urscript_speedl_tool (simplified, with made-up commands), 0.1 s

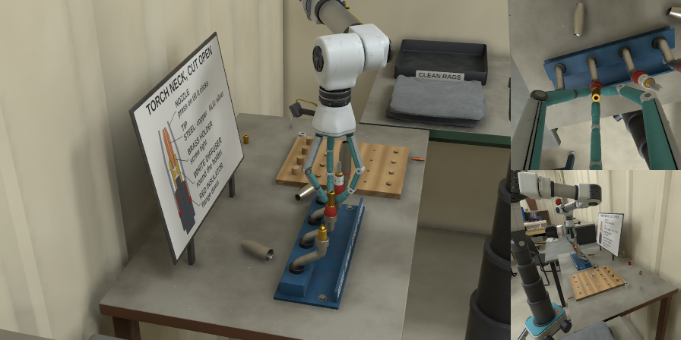R 135 698 1166, 0 100 0, 87 0 49, 20, tips 0 -16 199, 14 8 199, -15 8 199. Base. Camera 869, -1 48 88, 100 2 0

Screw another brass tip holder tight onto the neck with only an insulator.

speedl(in_tool([0.000, 0.000, 0.000, 0.01, -0.01, -2.18]), a=5)
rq_move(233)
set_thumb([0.000, 0.029, 0.000])
set_index([-0.027, -0.015, 0.001])
set_middle([0.021, -0.010, 0.000])
set_base([0.000, 0.000, 0.00])
